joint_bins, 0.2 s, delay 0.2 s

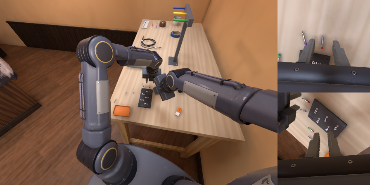R joints -54 29 -14 103 -5 32 83, 425 105 152, 32 38 -87, -56 -66 -50, 16. L joints -3 39 9 87 -43 52 -125, 575 188 52, 24 10 -97, 38 -93 0, 36. Torso joints 419. Camera 42 32 626, 56 26 -79, 41 -91 0

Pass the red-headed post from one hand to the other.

128 128 128 128 128 128 128 36 128 128 128 128 128 128 128 83 128
